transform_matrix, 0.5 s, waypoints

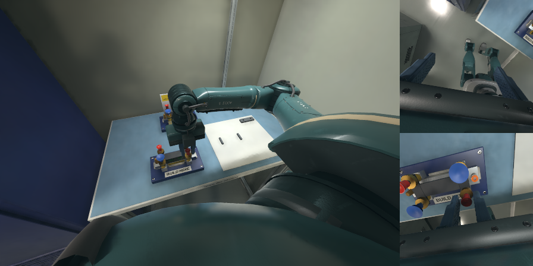R 358 -173 93, 0 0 -100, -29 -96 0, 26. L 300 217 337, 0 0 -100, 0 -100 0, 110. Base. Head -34 46. Camera 96 -46 478, 58 -40 -71, -57 -82 0
right matrix: 0.957 -0.290 0.003 0.358 -0.290 -0.957 -0.005 -0.173 0.004 0.004 -1.000 0.093; gripper: 0.026
left matrix: 1.000 0.001 0.001 0.300 0.001 -1.000 0.000 0.217 0.001 0.000 -1.000 0.337; gripper: 0.110
base: 0.000 0.000 0.000
head: -0.601 0.795

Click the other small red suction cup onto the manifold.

right matrix: 0.957 -0.290 0.003 0.365 -0.290 -0.957 -0.008 -0.154 0.005 0.006 -1.000 0.156; gripper: 0.066
left matrix: 1.000 0.001 0.000 0.300 0.001 -1.000 0.000 0.217 0.000 0.000 -1.000 0.337
head: -0.599 0.794
